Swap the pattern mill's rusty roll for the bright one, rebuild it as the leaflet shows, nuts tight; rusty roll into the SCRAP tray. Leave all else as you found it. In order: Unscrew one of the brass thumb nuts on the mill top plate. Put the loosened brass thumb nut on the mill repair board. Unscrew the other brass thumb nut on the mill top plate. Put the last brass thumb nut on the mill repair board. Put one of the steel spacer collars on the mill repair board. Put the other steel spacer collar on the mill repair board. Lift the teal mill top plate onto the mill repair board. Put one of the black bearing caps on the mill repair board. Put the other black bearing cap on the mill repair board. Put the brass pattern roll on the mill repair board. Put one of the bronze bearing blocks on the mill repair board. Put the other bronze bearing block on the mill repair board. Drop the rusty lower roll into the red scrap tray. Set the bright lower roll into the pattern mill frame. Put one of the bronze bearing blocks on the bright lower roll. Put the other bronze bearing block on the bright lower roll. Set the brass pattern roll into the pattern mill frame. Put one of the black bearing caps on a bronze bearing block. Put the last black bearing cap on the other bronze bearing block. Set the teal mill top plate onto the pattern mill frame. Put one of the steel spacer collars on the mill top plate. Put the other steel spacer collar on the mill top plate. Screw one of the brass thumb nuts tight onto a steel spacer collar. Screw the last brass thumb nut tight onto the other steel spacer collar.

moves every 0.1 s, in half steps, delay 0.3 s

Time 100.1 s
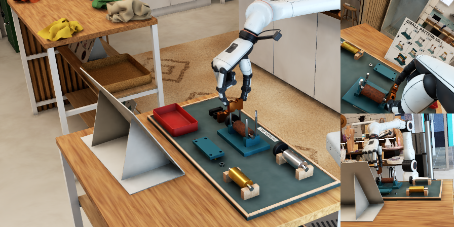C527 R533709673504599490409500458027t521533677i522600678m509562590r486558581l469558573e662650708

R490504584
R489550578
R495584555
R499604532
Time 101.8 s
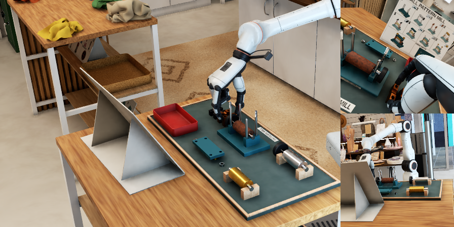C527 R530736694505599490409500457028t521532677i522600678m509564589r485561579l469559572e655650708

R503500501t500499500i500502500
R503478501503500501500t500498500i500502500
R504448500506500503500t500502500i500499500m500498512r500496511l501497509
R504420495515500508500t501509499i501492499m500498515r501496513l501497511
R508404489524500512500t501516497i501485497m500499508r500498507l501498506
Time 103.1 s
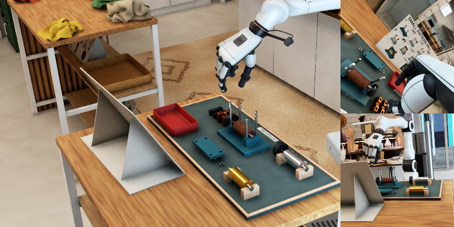C527 R534702680487595528410500457027t521533677i521600678m509562605r486557594l469556584e669650710

R510522468510498506500
hold
hold
R502502504499500498500
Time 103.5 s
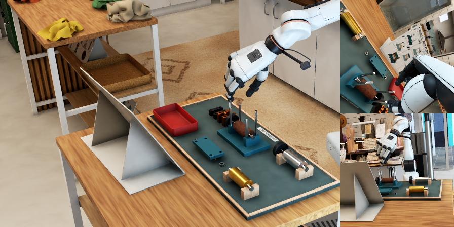C527 R538704664479587545409500458027t521533677i521600678m509562605r486557594l469555585e666650711

hold
hold
R502520504
R501548502
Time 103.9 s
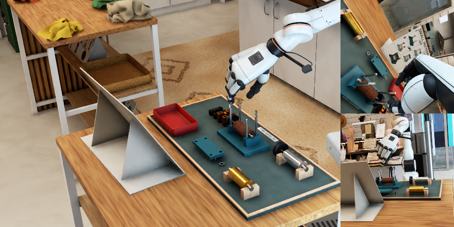C527 R538705664479587545410500457027t521533677i521600678m509562605r486557594l469555585e666650711

R501574502
R501586502
R501588502
R501580502t500502500i500497500
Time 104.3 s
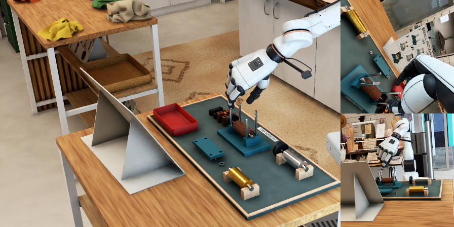C527 R538712664479587545410500457027t521533677i521600678m509562605r486557594l469555585e665650711

R503558501t500506500i500493500
R503534501
R503516501t500505500i500493499
Rt500499500i500493500
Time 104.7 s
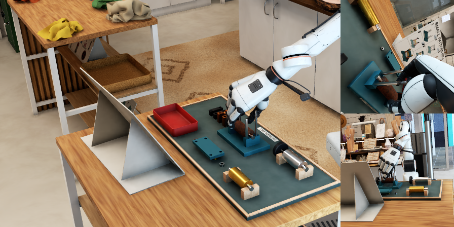C527 R538729664479587546410501457025t521534677i521599679m509562605r486557594l469555585e663650710

R502502504i500494500
Rt501509498i501492498m500500499r500500499l501500499
Rt502523494i503480493m500500496r500500496l501501497
Rt503534489i505469487m500500495l501501496
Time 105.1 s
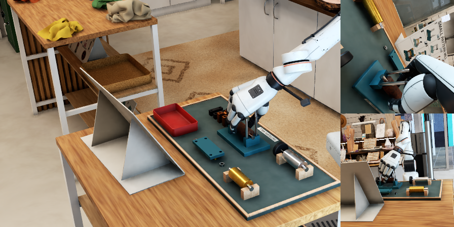C527 R538732663479587545410500457018t521537677i522592679m509562605r486557594l469555585e663650709

Rt503534489i505467487m500500495r500500496l501501496
Rt504534489i506467487m500500495r500500496l501501496
Rm500500496r500500496
Rm500500496r500501496l500501497
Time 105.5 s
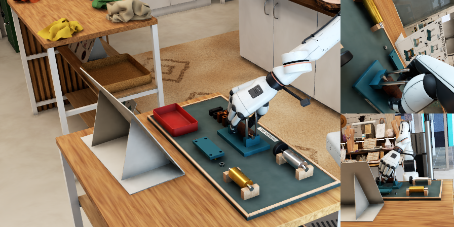C527 R538733663479587545410500457015t521540676i522590678m509562601r486557590l470556581e663650709

Rt503534489m500500496r500501496l500501497
R503484501
R503458501m500500496r499501496l500501497
R501434502
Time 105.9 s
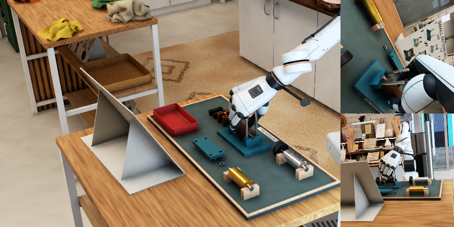C527 R538732664479587545410500457015t522540676i522590678m509562596r486558585l470558577e663650709

R502420499m500501497r499502498l500501498
R502422499
R503426501m500502498r500502499
R501428502
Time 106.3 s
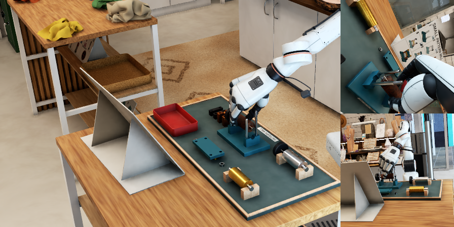C527 R538723664479587545410500457015t522540676i523590678m509562591r486559581l469559573e664650710

R501428502
R487432514499500498500
R464436530497500499500
R439456547495500498500
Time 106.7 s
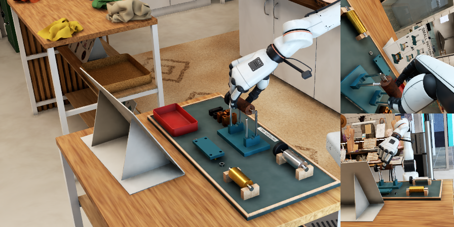C527 R538708663479587545410500457016t522540676i523590678m509564589r486560580l469559573e666650711

R421478561495500498500
R414496569495500498500
R412496570496500500500
R412496570496500500500
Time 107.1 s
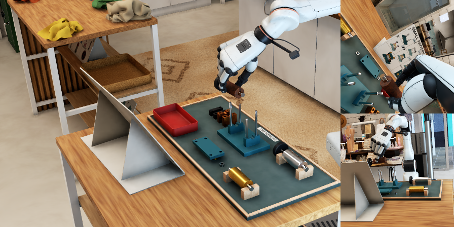C527 R528697670481588542410501457016t522540676i523590678m509564589r486560580l469559573e662650708

R413498567496500502500
R412506568495500503500
R415516567494500501500
R421536561496500500500
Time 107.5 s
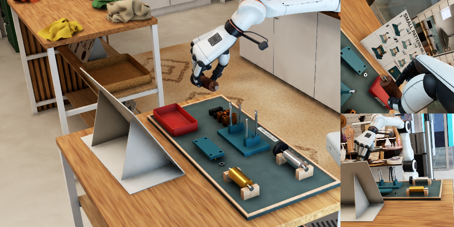C527 R508697685483591539410502457016t522540676i523590678m509564589r486560580l469559573e649650704

R429558555496498500500
R444578545495500503500
R463592533495500503500
R481586516496500502500
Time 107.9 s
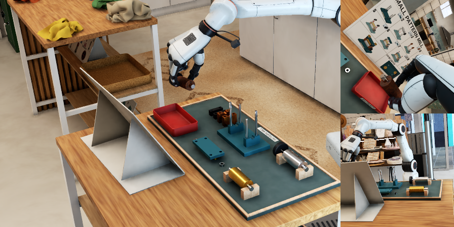C527 R490703698485593535410502457016t522540676i523590678m509564589r486560580l469559573e632654705

R493574508496500502500
R498544501
hold
hold
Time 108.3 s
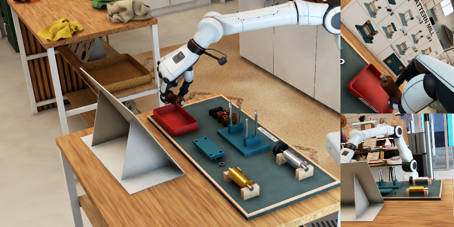C527 R482722704486594531410501457016t522540676i523590678m509564589r486560580l469559573e623658707

R504496500500500500500
hold
hold
R504500498503502501500
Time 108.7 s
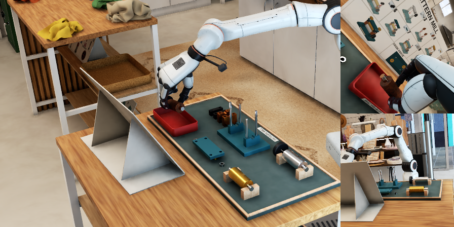C527 R482726704485594531410500456016t522540676i523590678m509564589r486560580l469559573e623658707

R504506495505504502500
R504524495504504503500
R502542499
R503550501
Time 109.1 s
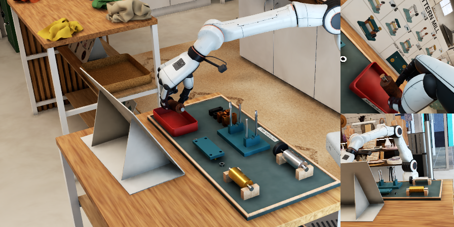C527 R482727704486594532410501457016t522540676i523590678m509564589r486560580l469559573e623658706

R503542501
R503524501
R504512503500500500500
hold
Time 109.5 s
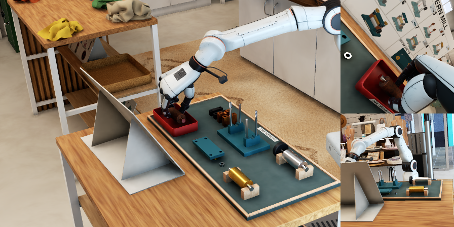C527 R482736703485593533409500459016t522540676i523590678m509564589r486560580l469559573e622658706

R502506504
R502510504t503531490i504470489r500501499
Rt501514496i501486496
R502508504t501500500i501500500r500499500
Rt501499500i501501500r500499500
R503506505t501499500i501502500
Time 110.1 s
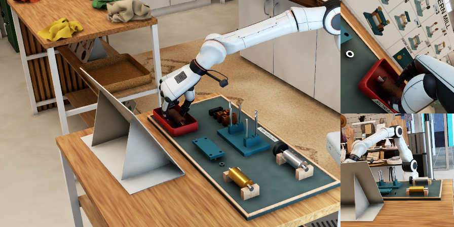C527 R482738703484593534409500458016t521540676i522590678m509564589r486561580l469559573e622658706

R503484505t500498500i500502500
R504454503500500500500t500496500i500503500
R510420497t500492500i500507500m500498507r500498506l501497503
R519404485503500501500t500496500i499506500m500497510r500498505l501496505
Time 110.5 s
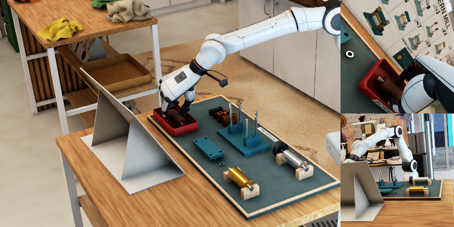C527 R482738703485593534409500458019t521538676i522592678m509564589r486560580l469559573e622658706

R533402472m500497511r500498510l501498508
R547410460503500501500m500500508l500499505
R558426447m499501506r500500506
R571444436503498501500m499500503r500500503l500500502
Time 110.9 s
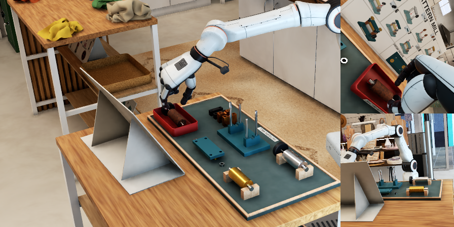C527 R484723702484593534409500458027t521532676i522599678m509562595r486558584l470556576e626657705

R577464431m500500502r500500502l501500503
R581476426504500498500
R581488426m500501501l501500502
R582496424502500499500
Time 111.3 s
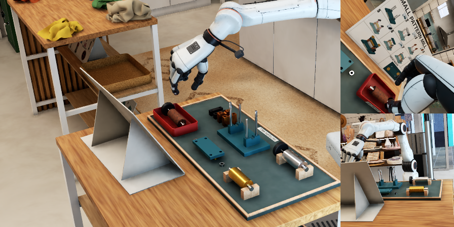C527 R495706691482592536409499458027t521532676i522600678m509562604r486557592l469555581e637653704

R583500425502500499500l500500501
R583502425504500498500
R582504424
R582504424501500497500r500500501
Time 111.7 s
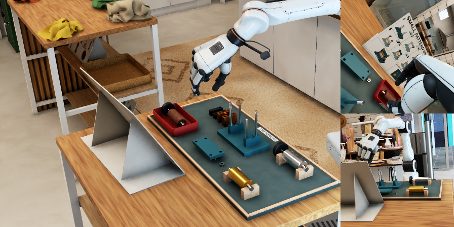C527 R513702674481591538409499458027t521532676i522600678m509562605r486557593l470555584e650650704

R584504423501500497500
R584504423502500499500
R583504425504500498500
R585504425
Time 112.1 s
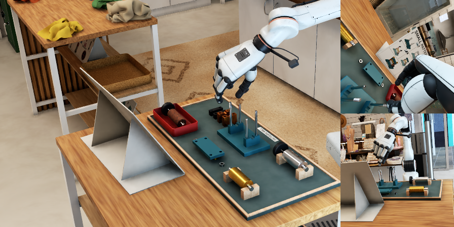C527 R531701658480590540409499458027t521532676i522600678m509562605r486557594l470555585e659650706

R584504423503500496500
R582506424504500498500
R579516427
R577532431
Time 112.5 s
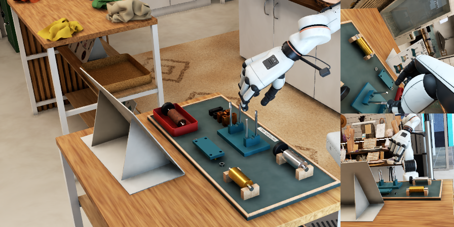C527 R549701641479589542409499458027t521532676i522600678m509562605r486557594l470555585e661650708

R563560443504500498500
R544588459
R525594478
R512578494
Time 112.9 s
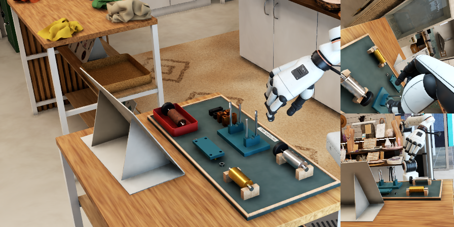C527 R566704625479588543410499457027t521532676i522600678m509562605r486557594l470555585e659650706

R504550500500498500500
R503520501500498500500
R503504501
hold
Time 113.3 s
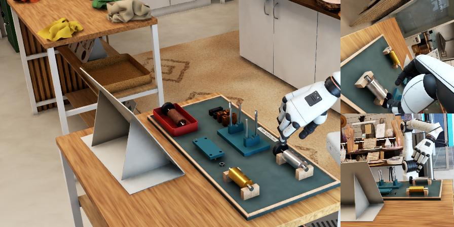C527 R572721619479587545409500458027t521532676i522600678m509562605r486557594l470555585e658650702

hold
R498506501
R495516498
R495536498
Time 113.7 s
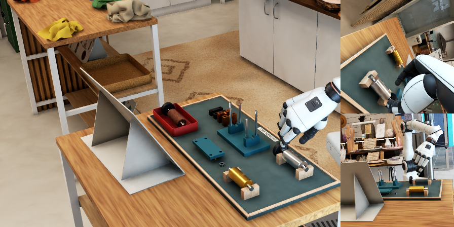C527 R572724619478587545410500457027t521532676i522600678m509562605r486557594l470555585e658650701

R498556501i500498500
R501556502t500504500i500494500
R503538501
R503518501t500504500i500494499
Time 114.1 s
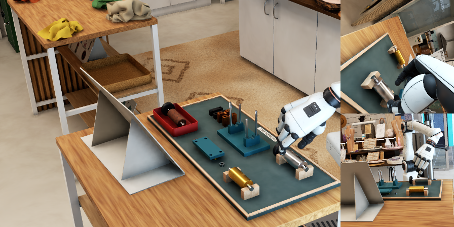C527 R571729618479587545410500457027t521532676i522600678m509562605r486557594l470555585e657650700

Rt500503500i500494499
R502502504t500503500i500495500
Rt500498500
Rt500502500i500499500
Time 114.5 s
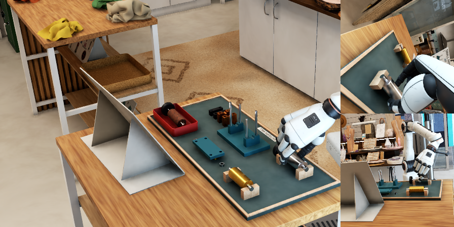C527 R571736618479587545410500457020t521536676i522594678m509562605r486557594l470555585e656650698

Rt501516497i502487496m500500497r499500497l500500498
Rt503529492i504475491m500500495r500500496l501500496
Rt503534489i505469488r500500496l501501496
Rt503532489m500500495r500500496l501501496
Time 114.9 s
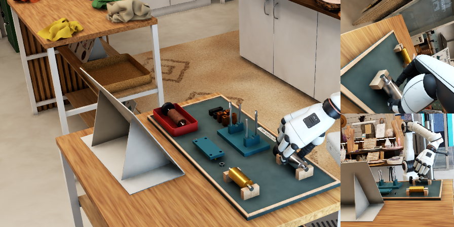C527 R571736618478587545410500457018t521537677i522591678m509562605r486557594l470555585e656650698

Rt503534489i504468487m500500496r500500496l501501496
Rt503533489m500500496r500500496
R500486500m500500496r500501496l500501497
R501466502i506468488m500500496r500501496l500501497
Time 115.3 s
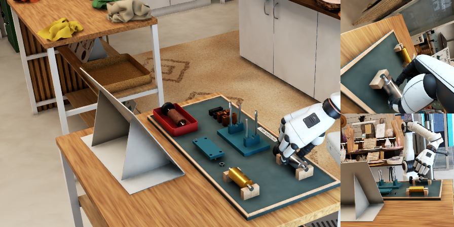C527 R571737619479587545410500457015t522540676i523590678m509562598r486557588l470557579e656650698

R502434504m500500496r499501496l500501497
R500408504m500500496r499501497l500501497
R497390508
R491390514m500502498r500502498l500501498
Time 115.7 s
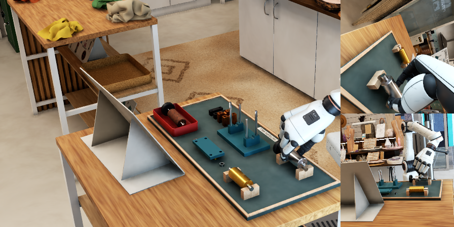C527 R571732618479587545410500457015t523540676i523590678m509562593r486558583l470558575e656650699

R483400527
R472412542
R459436560r499502499
R448464574
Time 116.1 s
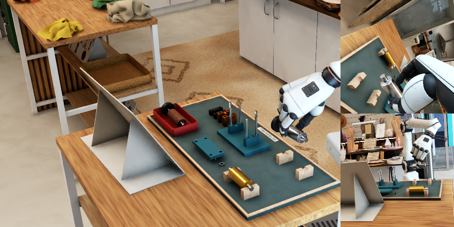C527 R569710620478587545410500457016t523540676i524590678m509564590r486559580l469559572e658650703

R441486582
R440494585
R442498584
R442498584
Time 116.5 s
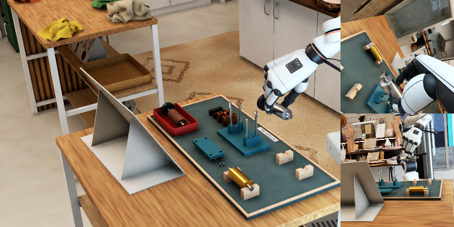C527 R559699634479587545410501457016t523540676i524590678m509564589r485561579l469559572e660650707

R439500583
R441506582
R456520563
R476536537
